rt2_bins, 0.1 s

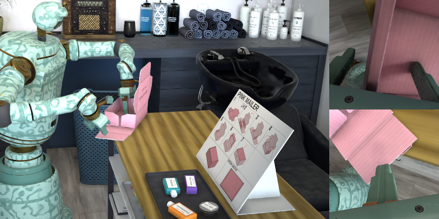R 483 -267 39, 20 59 -79, 83 -52 -18, 0. L 502 83 10, 12 -13 -98, -7 -99 12, 88. Base. Camera 996 -1985 741, -15 94 -32, 98 17 4

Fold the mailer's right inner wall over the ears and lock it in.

0 127 124 119 133 134 120 255 128 128 128 128 128 128 52 128 128 128
